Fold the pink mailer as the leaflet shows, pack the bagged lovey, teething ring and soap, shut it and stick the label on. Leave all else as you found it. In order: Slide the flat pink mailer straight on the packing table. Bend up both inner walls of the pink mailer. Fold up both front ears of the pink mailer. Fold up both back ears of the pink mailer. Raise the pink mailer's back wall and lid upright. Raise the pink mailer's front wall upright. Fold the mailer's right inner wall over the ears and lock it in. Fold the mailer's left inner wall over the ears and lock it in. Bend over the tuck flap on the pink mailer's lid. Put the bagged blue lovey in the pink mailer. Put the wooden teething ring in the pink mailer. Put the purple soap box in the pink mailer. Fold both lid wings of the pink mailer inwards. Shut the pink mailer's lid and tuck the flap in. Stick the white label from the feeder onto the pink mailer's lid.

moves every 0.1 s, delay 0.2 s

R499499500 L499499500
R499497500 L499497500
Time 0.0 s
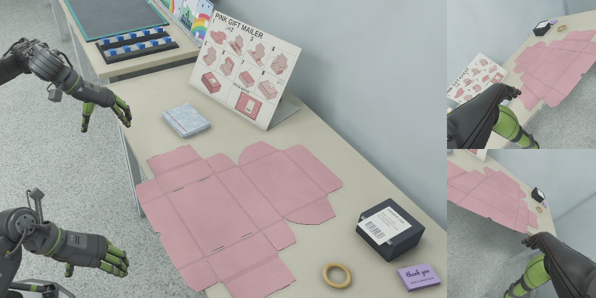C541 R427703384499600500597501522096t515488623i521606624m504606625r487607622l472604602e381674307 L417678480500600500403500477096t515512623i521394624m504394625r487393622l472396602e353655536

R499491500e500493500 L499491500e500493500
R499484500e500484500 L499484500e500485500
R499478501e501480500 L499478500e500479500
R499475501e502480501 L499475500e501479499
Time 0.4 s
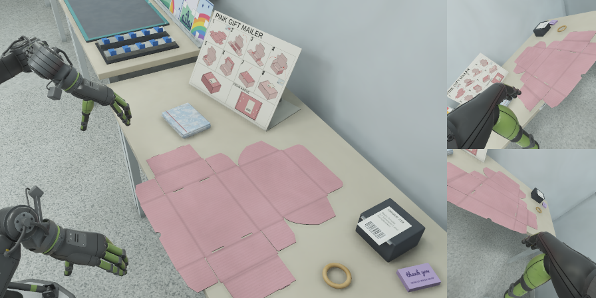C541 R427700384499600500597501523096t515488623i521606624m504606625r487607622l472604602e382672307 L417675480500600500403500477096t515512623i521394624m504394625r487393622l472396602e353654536

R499476500e501481501 L499476501e501480500
R499478500e500480500 L499478500e500480500
R499479500e500479500 L498479500e500480500
R499479500e500480500 L498480500e500480500
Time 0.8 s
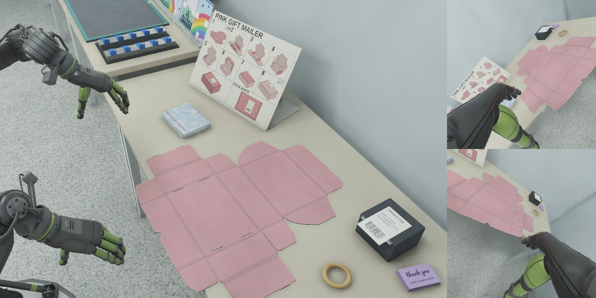C541 R427690384499600500597501522096t515488623i521606624m504606625r487607622l472604602e382663307 L417665480500600500403500477096t515512623i521394624m504394625r487393622l472396602e354645536

R499479500e500480500 L499479500e500480500
R499479500e500480500 L499479500e500480500
R499479500e500480500 L499479500e500480500
R499480500e500481500 L499480501e500481500
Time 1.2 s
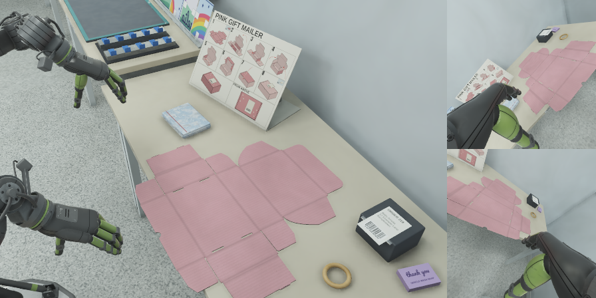C541 R427681384499600500597501523096t515488623i521606624m504606625r487607622l472604602e382654307 L417656480500600500403500477096t515512623i521394624m504394625r487393622l472396602e354636536

R498483500e499482500 L499483501e499482501
R498488500e499485499 L498489500e499486501
Re499492499 L498495500
hold
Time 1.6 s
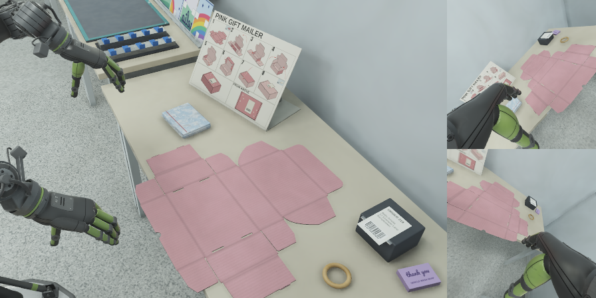C541 R427673384499600500597501522096t515488623i521606624m504606625r487607622l472604602e382646307 L417648480500600500403500477096t515512623i521394624m504394625r487393622l472396602e353627536

hold
R499499501
hold
B501499500
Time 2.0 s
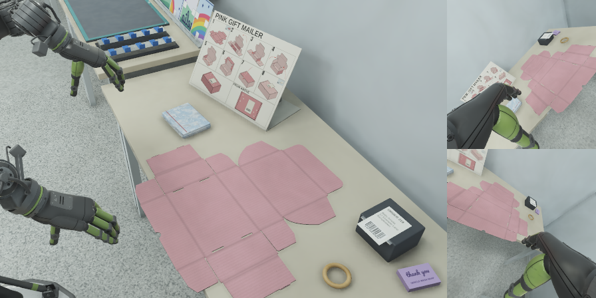C541 R426673384499600500597501522096t515488623i521606624m504606625r487607622l472604602e381644306 L417648480500600500403500477096t515512623i521394624m504394625r487393622l472396602e353625536

B506497503
B514493506
B523488510
B532484514
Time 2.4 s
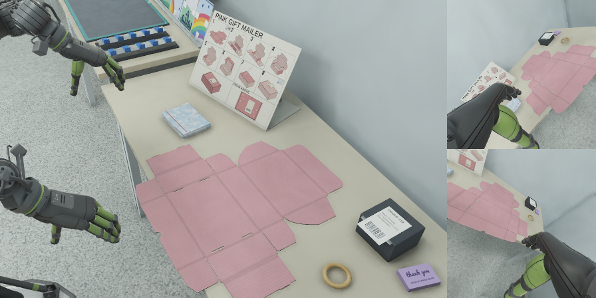C541 R428673384499600500597501523096t515488623i521606624m504606625r487607622l472604602e383644306 L418647480500600500403500477096t515512623i521394624m504394625r487393622l472396602e354625536

B539480517
B545477519
B549475521
B552474523
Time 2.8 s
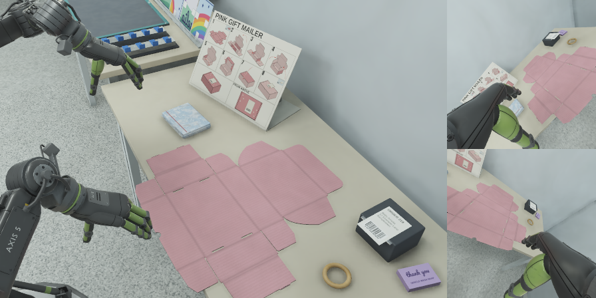C541 R446673386499600500596501527096t515488623i521606624m504606625r487607622l472604602e401644306 L432648481500600500404500473096t515512623i521394624m504394625r487393622l472396602e363625534

B553474523
B554474523
B553474522
B549476521
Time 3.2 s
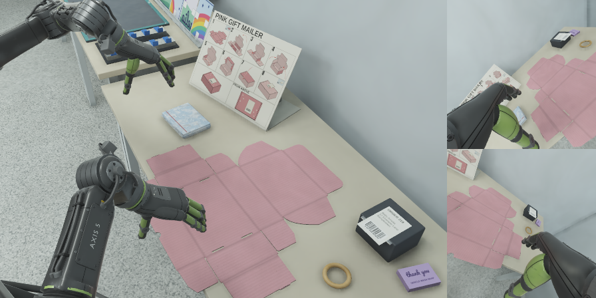C541 R473673389499600500594501534096t515488623i521606624m504606625r487607622l472604602e433644307 L453648483500600500406500466096t515512623i521394624m504394625r487393622l472396602e380625532

B544478520
B539480517
B532484514
B523488510
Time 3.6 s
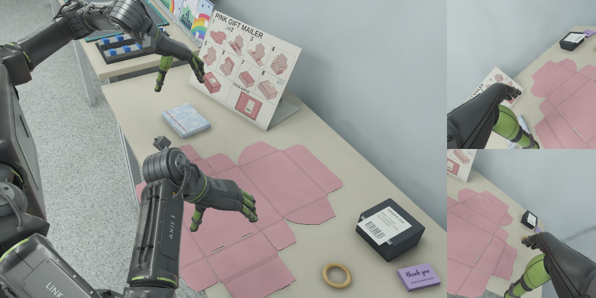C541 R498674395499600500592501540096t515488623i521606624m504606625r487607622l472604602e464644310 L471648487500600500408500460096t515512623i521394624m504394625r487393622l472396602e396625531

B515492507
hold
hold
hold
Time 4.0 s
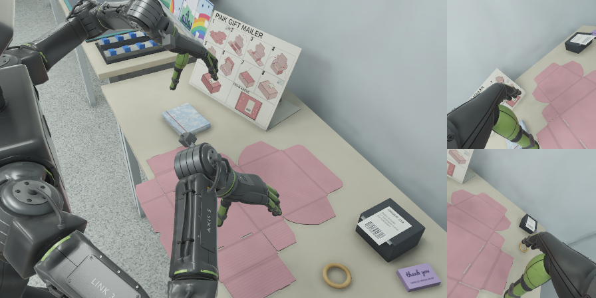C541 R509673398499600500590501543096t515488623i521606624m504606625r487607622l472604602e480643312 L479648489500600500410500457096t515512623i521394624m504394625r487393622l472396602e404625531

hold
hold
hold
hold
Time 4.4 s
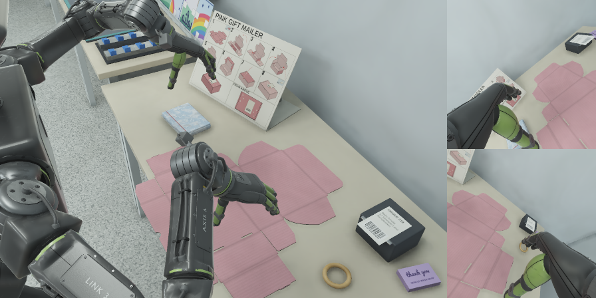C541 R507673397499600500591501542096t515488623i521606624m504606625r487607622l472604602e480644312 L478647489500600500410500457096t515512623i521394624m504394625r487393622l472396602e404625531

hold
hold
hold
hold
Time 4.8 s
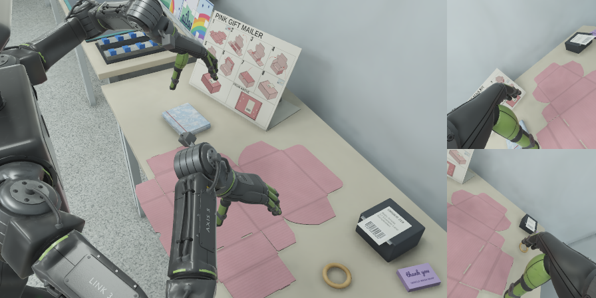C541 R508673398499600500591501542096t515488623i521606624m504606625r487607622l472604602e480644312 L479648489500600500409500457096t515512623i521394624m504394625r487393622l472396602e404625531

Li499500500m500505500r500501500
Li497500500m500529496r500518501l500505503
Li496500500m501553477r501548490l503533506
Li496500500m502551460r502561461l507560489
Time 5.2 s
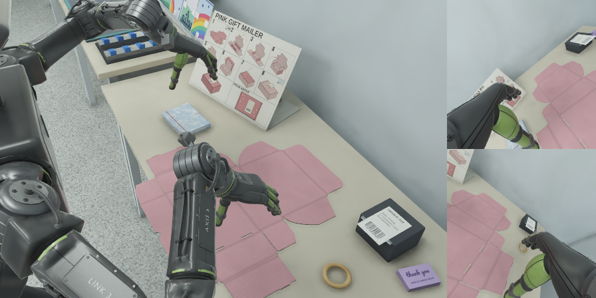C541 R508673398499600500591501542096t515488623i521606624m504606625r487607622l472604602e480644312 L479648490500600500410500457096t515512623i520394624m504398625r488395622l472396602e404625531

Li497500500m502529457r502541450l507555459
Lm501509473r501515460l502527455
Lm500501490l501504474
Lm500500497r500501494l500499490
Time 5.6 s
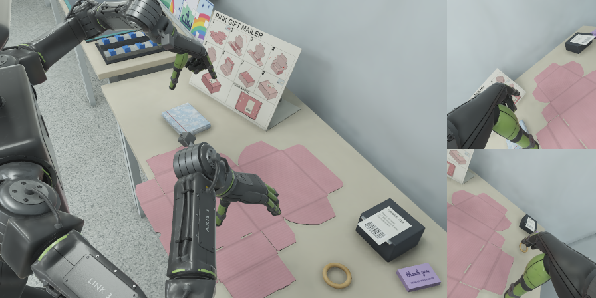C541 R508673398499600500591501542096t515488623i521606624m504606625r487607622l472604602e480644312 L479648489500600500410500457072t515512623i516395624m506456581r489459578l479462578e404625531

hold
Ri499500500m500495500r500499500 Lr501500499l500499497
Ri497500500m500471496r500482501l500495503
Ri495500500m501447477r501452490l503467506
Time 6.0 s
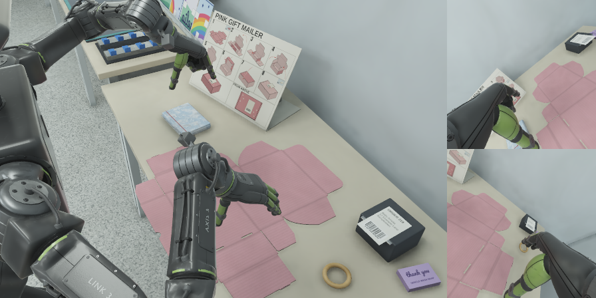C541 R508673398499600500591501542096t515488623i521606624m504606625r487607622l472604602e480644312 L479648489500600500410500457072t515512623i515396624m506456575r490460567l478461560e404625531

Rm502449460r502439461l507440489
Ri497500500m502471457r502459450l507445459
Rm501491473r501485464l502473455
Rm500499490r501498482l501496471
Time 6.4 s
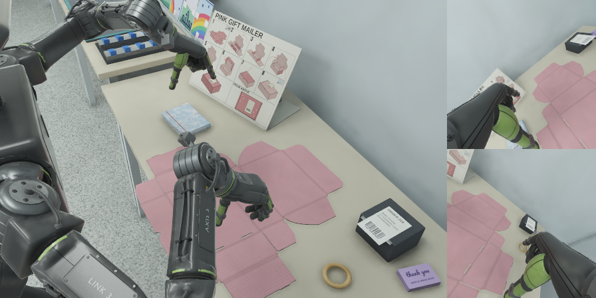C541 R508673398499600500591501542073t515488623i516604624m505548593r489546595l477552600e480644312 L479648489500600500410500457072t515512623i515396624m506456575r491460567l478461559e404625531

Rm500500497l500501491
R499502501500501500500r500500495l500501497 L498500500500499500500
R502524507500508500500r500500498l500501499 L494507499500489500500
R505550515500516499500 L489517497500478500500
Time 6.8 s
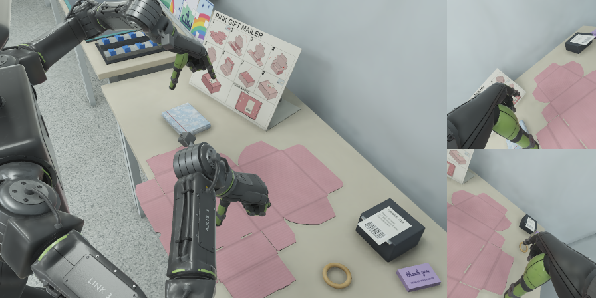C541 R508673398499600500591501542072t515488623i515605624m506544575r490540568l478539561e480644312 L479648489500600500410500457072t515512623i515396624m506456575r491460567l478461559e404625531

R507562520500520499500 L489535493500478500500e510509496
R506564521500521499500 L492552490500483500500e510511496
R504565515500516499500e502524519 L491558492500487500500e506519497
R501563507500508499500e491527512 L487557495500489500500e502526498
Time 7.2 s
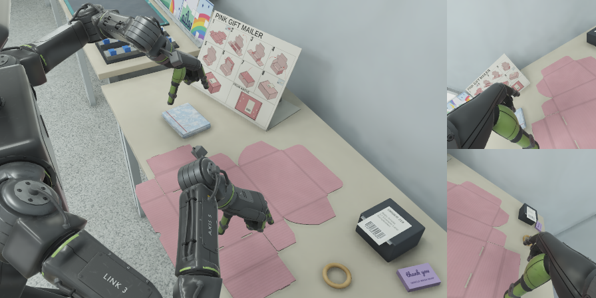C541 R510695404499600500598501520072t515488623i515605624m506544575r490540566l478539560e482654321 L475660488500600500425500434072t515512623i515396624m506456575r491460567l478461559e407627530

R500539502500503499500 L483555500500490500500e496529499
R498515500 L481555504500491500500e490529501
L482554505500493500500e489528500
L486554505500494500500e490526499
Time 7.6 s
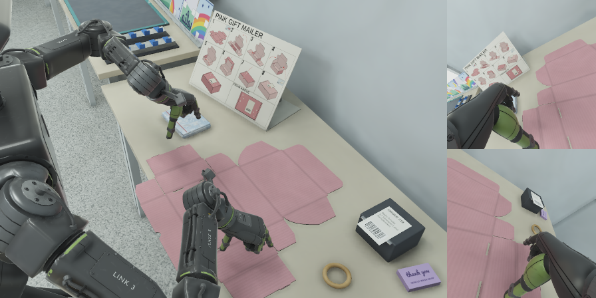C541 R511717407499600500600501508072t515488623i515605624m506544575r490540566l478539560e480666328 L470685487500600500437500423072t515512623i515396624m506456575r491460567l478461559e408638529

L492555504e493525497
L497553501e496524495
R499499499 L498534499
hold
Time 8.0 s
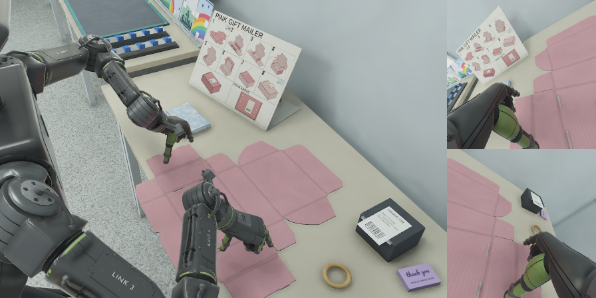C541 R511717407500600500600500508072t515488623i515605624m506544575r490540566l478539560e480666328 L465710489500600500442500418072t515512623i515396624m506456575r491460567l478461559e403649528

hold
L499498500
hold
hold
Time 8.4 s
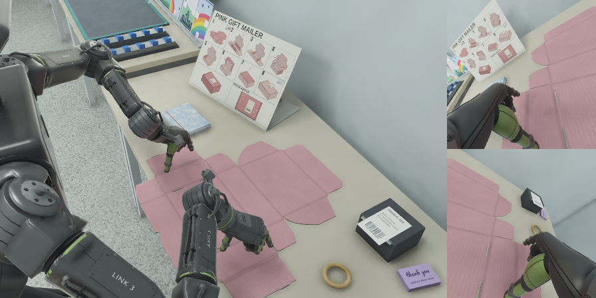C541 R511717407500600500600500508072t515488623i515605624m506544575r490540566l478539560e480666328 L465716489500600500442500418072t515512623i515396624m506456575r491460567l478461559e403654527

hold
R499498500 L499498500
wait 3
R499502500 L500502500
R499510501 L500510500
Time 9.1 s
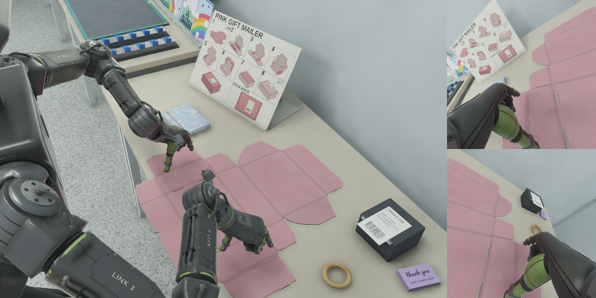C541 R511717407500600500600500508072t515488623i515605624m506544575r490540566l478539560e480666328 L465716489500600500442500418072t515512623i515396624m506456575r491460567l478461559e403653527

R498515501 L499516500
R499515500 L499515500
R499512500 L499512500
R499511499 L499510500
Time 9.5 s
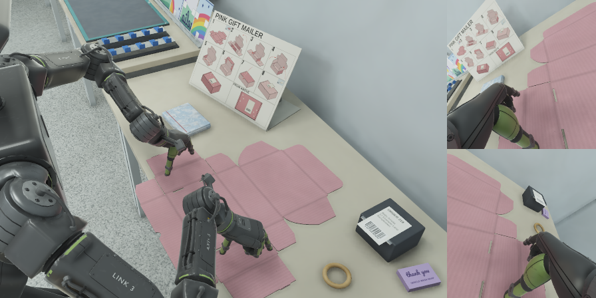C541 R511721408500600500600500509072t515488623i515605624m506544575r490540566l478539560e479668328 L465721489500600500442500418072t515512623i515396624m506456575r491460567l478461559e403655526

R499509499 L499509499
R499506500 L499507499
R499505500 L499505500
R499505500 L499504500
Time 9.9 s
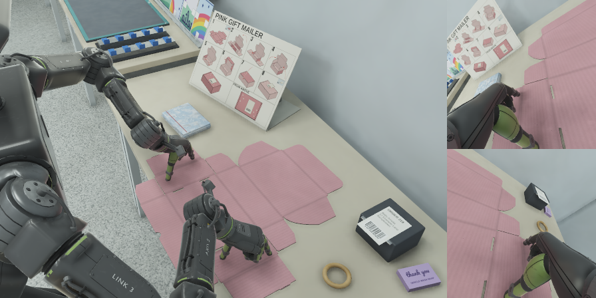C541 R511726407500600500600500509072t515488623i515605624m506544575r490540566l478539560e478670328 L465726489500600500442500418072t515512623i515396624m506456575r491460567l478461559e402658525

R499505500 L499504500
R499504500 L499504500
R500503500 L499504500i500498499
hold
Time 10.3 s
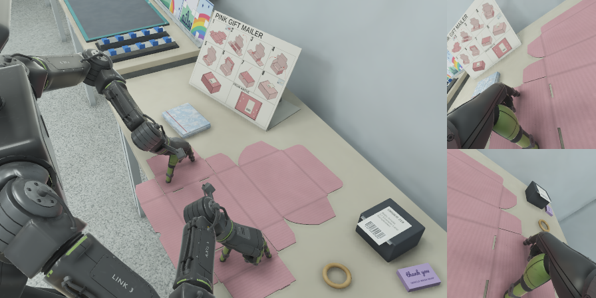C541 R511729408500600500600500509072t515488623i515605624m506544575r490540566l478539560e477671329 L465728489501600500442501418072t515513623i515396624m506456575r491460567l478461559e402659525

hold
Ri500501500 Li500497499
hold
Lt501498501i501496499
R499502499 L498504500
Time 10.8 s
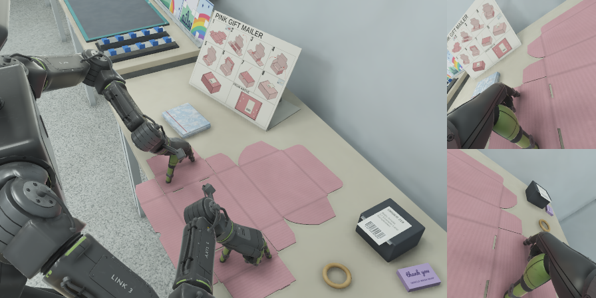C541 R511729408500600500600500509073t515487623i515605624m506544575r490540566l478539560e477671329 L465728489501600500442501418073t515513623i515396624m506456575r491460567l478461559e402659525

R499503499t500501501 Li501497499
R499504499 L498504500
hold
R499505499t501503501 L499505500t501498501
hold
Ri501502499
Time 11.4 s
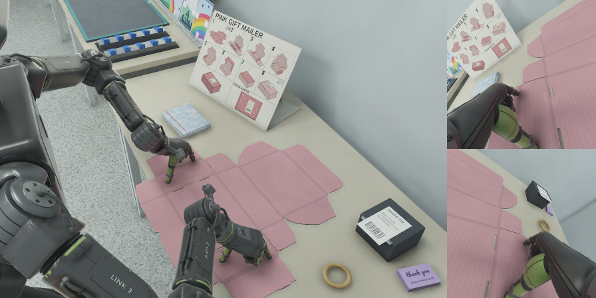C541 R511730408500600500600500508073t515486622i515605624m506544575r490540566l478539560e477671329 L465728489501600500442500418074t515513623i515394623m506456575r491460567l478461559e402660525

Rt501504501 Li501499500
Lt502497501
hold
Ri501503499
Rt501504502
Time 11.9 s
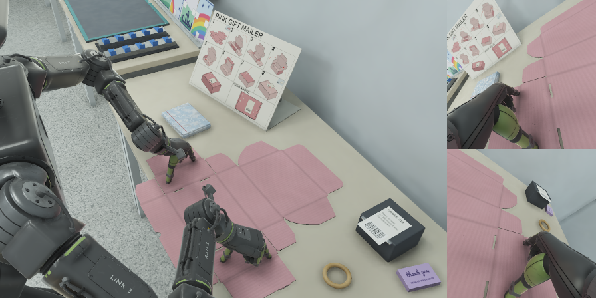C541 R511730408500600500600500508073t515487622i515604624m506544575r490540566l478539560e477671329 L465728489501600500442500418073t515513623i515394623m506456575r491460567l478461559e402660525

R499505500i501504499 L500505501i501500500
R500505501500501500500t501505501 L503505503500501501500
R503505503500502500500i500503499 L508505507500502501500
R506505506500503500500 L513505511500502500500t502495502
R508505508499504499500 L518505514499503501500
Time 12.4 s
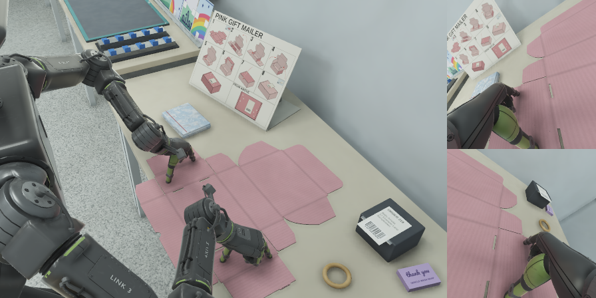C541 R511730408500600500600500508074t514486622i516607623m506544575r490540566l478539560e477672329 L466728489500600500442500419074t515514622i515395624m506456575r491460567l478461559e402659525

R509505509499504499500i501500500 L520505516499504501500t502494502i502496499
R509505509500504499500t504505502i501499501 L520505516500504501500t502494502
R508505508500504499500t505505502 L518505516500504501500i502495499
R507505506500503499500i501498501 L515505513499503501500t501494502
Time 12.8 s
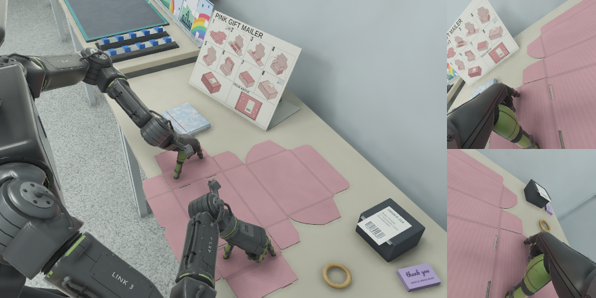C541 R514730411499600500600501503074t513487622i515608623m506544575r490540566l478539560e478673334 L473728494501600500438501422072t515513623i515397624m506456575r491460567l478461559e403658525

R505505505500502499500 L510505509499502500500i501496499
Rt505507503 L505505505t501494502
R501505502 L502505503
R501505501500501500500t506508503 Li501497499
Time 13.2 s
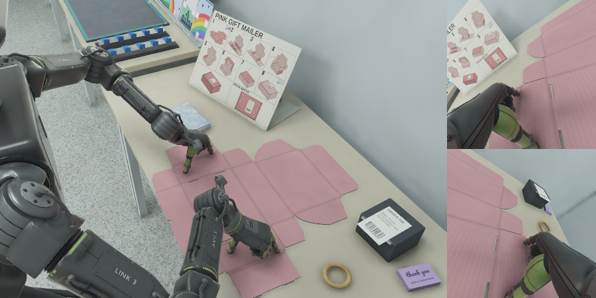C541 R516730413500600500600500499075t514486622i515606623m506544575r490540566l478539560e479674337 L479728499501600500434500425073t515513623i515395624m506456575r491460567l478461559e404657525

Rt506509503i501499501
Ri502499501 Lt501493502
Rt507509503
Rt506509503i501498501 Lt501493502i501500500
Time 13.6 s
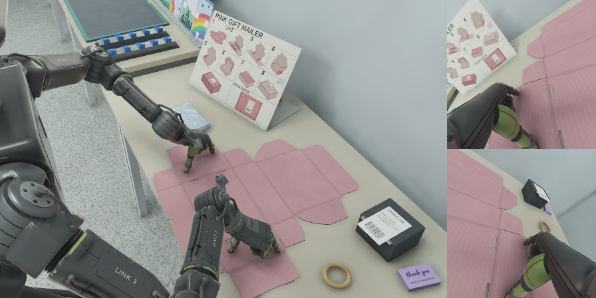C541 R517730413500600500600500498074t514486622i515606624m506544575r490540566l478539560e479674338 L480728499501600500434500425074t515513623i515393623m506456575r491460567l478461559e404657525

R500502501t502515503i500488502 L500501502t500486502i500512502
R499496501t501514502 L500495502t500483501i499515502
R499489500i500488501 L500489501t500485499i500518497
R499483499t500509498i500488492 L499483500t500490493i500515490
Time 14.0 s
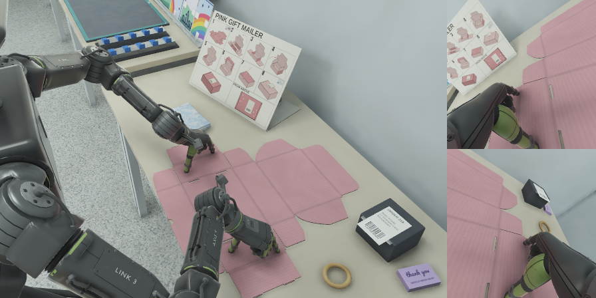C541 R517729413500600500600500498071t515489623i515604624m506544575r490540566l478539560e479674338 L480727499501600499434500425070t515510624i516395624m506456575r491460567l478461559e404657525

R497481495500501500500t500509492i500489488 L495481500500499500500t501489485i501513483
R495484491500503500500t500513484i501488484 L490485502500497501500t501490485i501510487
R494488487500505501500t501510485i501490490 L486488505499495501500t500491490i500503494
R493490482500506503500t501508491i501497495 L483490507498494502500t500496496i500503499e490492507
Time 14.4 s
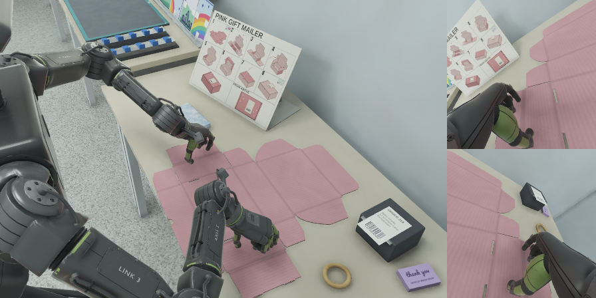C541 R517724413499600500600501497044t515505622i515584618m506544575r490540566l478539560e480672337 L479722500500600499435499424037t516490617i516419614m506456575r491460567l478461559e403654527

R492491478500507503500t500504496i500498498 L479492509498492502500t500497498e489491507
R492492476500509503500t500503498i500499499 L476493509498491502500t500497499i501506499m500500499r500500499
R492494475500509503500t500503499i501494499m500500499r500500499l501500499 L476494510497491502500t501490498i502511497m500500497r500500497l501500498
R494496475500508503500t501509498i502489497m500500497r500500497l501500497 L477496511497492502500t501500500i500499500m500501500r499500500l501500500
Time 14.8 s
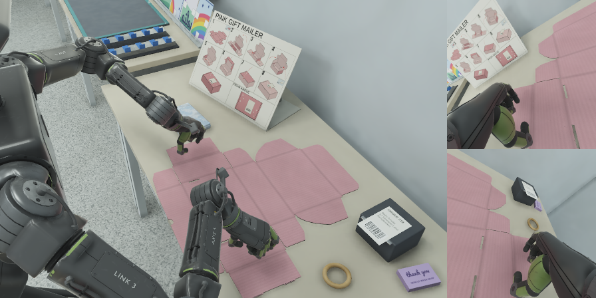C541 R514719406497600501599504488028t516517607i516576608m506544575r490540566l478539560e479670331 L472718503498600497442496418027t516482607i516425608m506456575r491460567l478461559e399651530

R495498477500507503500t500502500i500499500m500499500r500501500l501500500e497493484 L480498512498493502500t500503500
R497500479501507503500t500498500i499505501r500500501l500500501e497492485 L482500512498493502500r500500501
R498503480501506503500 L484503512498494502500
R499505480501506502500 L485505512498495502500m500499500
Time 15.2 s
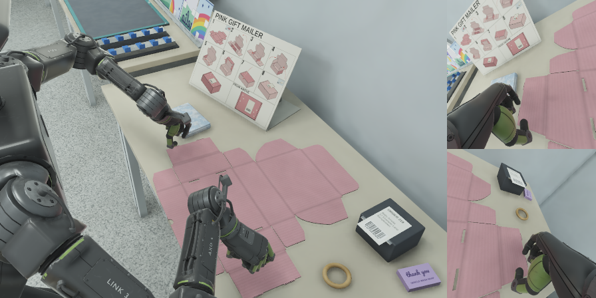C541 R511718395492600502597508476017t517524606i518568606m506544573r490540564l479539558e477668324 L462716507496600493453492412022t517479606i517428607m506457574r490460566l479461559e391649533

R500508480500506502500 L485508513498494501500
R501510480500505502500 L485510514498494500500
R500508485501504502500 L489508511
R500503493 L495503505500499500500
